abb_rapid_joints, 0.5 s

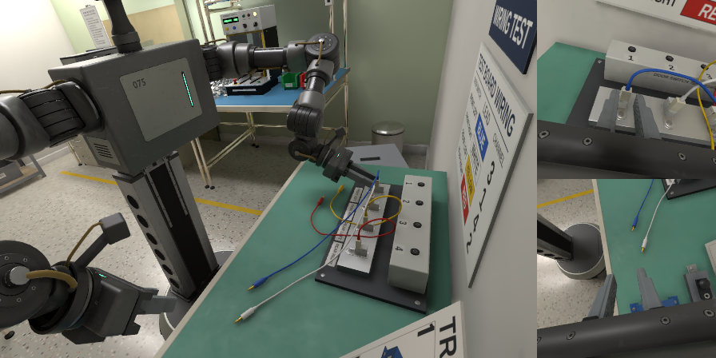R joints 109 65 -112 98 -66 38 -147, 479 -377 972, -5 57 -82, 100 10 0, 30. L joints 90 20 -124 108 -60 -74 2, 631 188 869, 90 8 -44, 9 -100 0, 22. Torso joints 698. Base. Camera 799 -474 1309, -53 67 -52, 83 53 -15
T_ROB_R: MoveAbsJ [109.2,65.0,-111.7,97.6,-66.4,37.7,-146.8], vmax, fine, tool0;
T_ROB_R: g_MoveTo 29.7;
T_ROB_L: MoveAbsJ [89.7,19.8,-123.9,108.2,-59.7,-74.5,2.4], vmax, fine, tool0;
T_ROB_L: g_MoveTo 21.7;
Set_torso [698.2];
Set_base [0.0,0.0,0.0];

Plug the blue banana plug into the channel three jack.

T_ROB_R: MoveAbsJ [108.9,59.1,-108.9,107.0,-65.2,25.2,-127.9], vmax, fine, tool0;
T_ROB_L: MoveAbsJ [102.1,38.5,-126.1,123.4,-28.3,-49.9,-43.8], vmax, fine, tool0;
T_ROB_L: g_MoveTo 29.7;
Set_base [0.1,0.0,0.0];
